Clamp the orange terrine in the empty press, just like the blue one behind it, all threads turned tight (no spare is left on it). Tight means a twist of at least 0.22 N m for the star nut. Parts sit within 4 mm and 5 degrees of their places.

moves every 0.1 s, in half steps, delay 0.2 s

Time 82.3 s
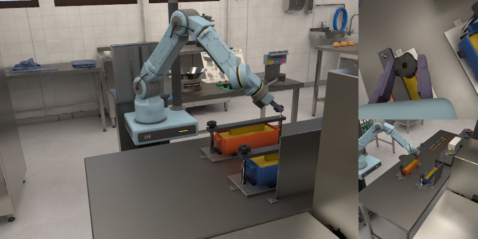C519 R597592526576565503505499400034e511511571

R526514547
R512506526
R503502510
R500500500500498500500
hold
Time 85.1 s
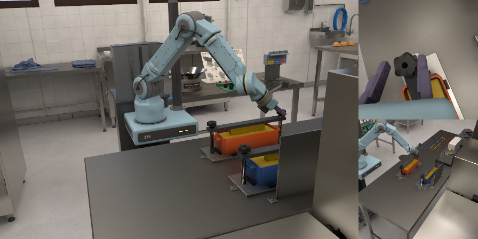C519 R604601540576565507510500400047e516514573

R509500499493450521500e548530513
R508502503489440526500e557542512
R511504510486432527500e552552502
R509502512482426526500
R507502511476418525500
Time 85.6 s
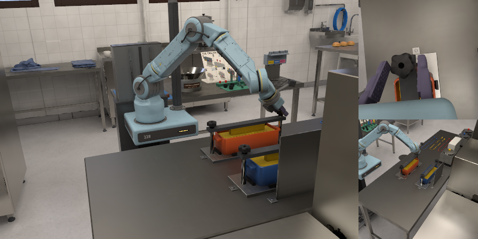C519 R606601540559576528543499410047e525520575

R507502515471410522500
R507502517469404516500
R502502518467402509500
R500502519467400503500
R497502520469398497500
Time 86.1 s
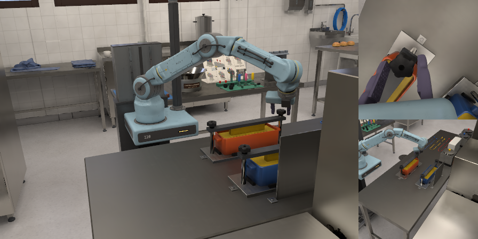C519 R608602543514592536594499467047e537536573

R494502517472398494500
R490498517476396489500
R488498515481396487500
R485500514486396486500
R483500511490396486500
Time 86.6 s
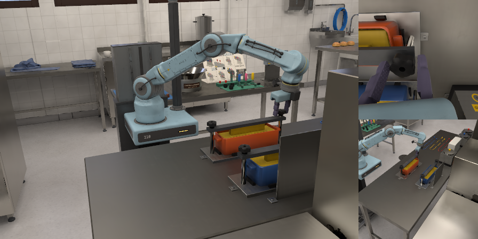C519 R607602548493599511582499557047e540533581

R481500506495396490500
R478500501499394496500
R479500499501394498500
R480498495501396498500
R486498493500414500500
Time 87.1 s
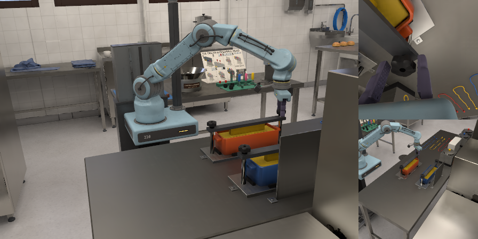C519 R602602550499600500498500600047e531523580

R493502491500436500460
R499502491500462500460
R501500492500486500460
R503500497500498500463
hold
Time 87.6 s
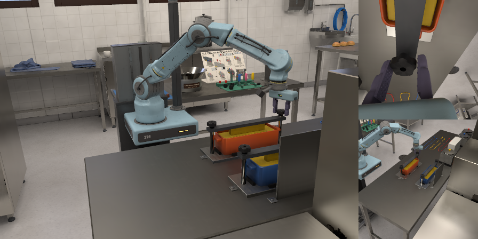C519 R599602548500600499434500575037e527522575

hold
R505500504500546500500
R512500508500590500500
R514500507500608500500
R516500503500612500500
